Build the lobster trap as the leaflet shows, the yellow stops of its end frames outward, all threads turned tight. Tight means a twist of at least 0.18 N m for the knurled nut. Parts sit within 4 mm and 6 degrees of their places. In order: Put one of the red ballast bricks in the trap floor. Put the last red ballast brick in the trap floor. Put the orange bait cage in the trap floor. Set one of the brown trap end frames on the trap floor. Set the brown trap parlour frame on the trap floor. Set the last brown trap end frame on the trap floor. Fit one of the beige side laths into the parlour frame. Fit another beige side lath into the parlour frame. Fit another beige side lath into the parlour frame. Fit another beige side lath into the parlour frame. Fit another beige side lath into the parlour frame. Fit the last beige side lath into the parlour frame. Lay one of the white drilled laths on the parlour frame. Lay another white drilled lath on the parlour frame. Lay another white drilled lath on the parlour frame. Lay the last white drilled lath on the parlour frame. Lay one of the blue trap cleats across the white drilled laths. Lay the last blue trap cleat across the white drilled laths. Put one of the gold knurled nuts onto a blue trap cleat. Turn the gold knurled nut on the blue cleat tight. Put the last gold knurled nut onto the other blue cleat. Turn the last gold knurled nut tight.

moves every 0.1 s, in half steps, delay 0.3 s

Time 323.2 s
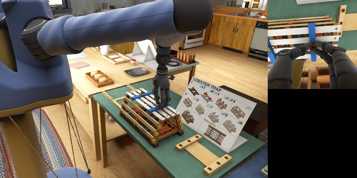C527 R540650498500600498535498406016t500479676i515518677m485518677e536517403

R500500500500600500500
R500500500500600500500
R500500500498598500500t500512495e497512484
R498500498498596500500e496504487
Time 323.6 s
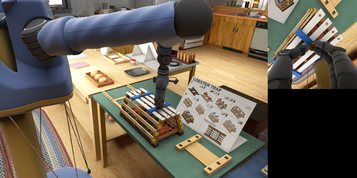C527 R540650498498600498464498407016t500479676i515518677m485518677e537520402

R498500500498596500500
R498500498500598500500e495526472
R498500498500600500500
R496500499500600500500e494522477
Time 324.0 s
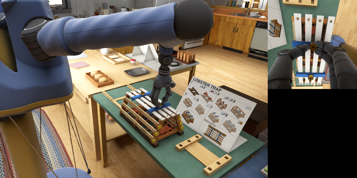C527 R541650498497600499412497453016t500479676i515518677m485518678e536521401

R496500499498598500500
R496500501498598500500
R496500501500598500500e496526476
R496500501500598500500
